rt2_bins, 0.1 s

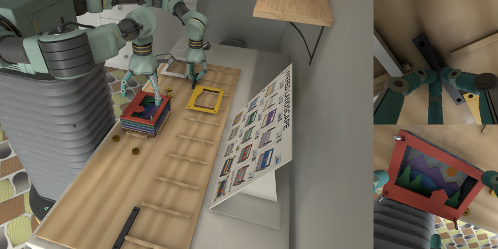R 434 -22 958, 0 0 -100, -8 -100 0, 128, tips 0 -73 147, 62 36 147, -62 36 147. L 525 301 849, 0 0 -100, 100 7 0, 4, tips 0 16 146, 6 -4 147, -5 -4 147. Base. Camera 770 -735 1499, -19 73 -66, 96 28 3

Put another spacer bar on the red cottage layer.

0 133 109 127 128 128 110 57 128 131 128 126 127 128 130 127 128 124 118 140 128 128 110 255 128 127 128 127 129 127 129 129 127 128 128 128
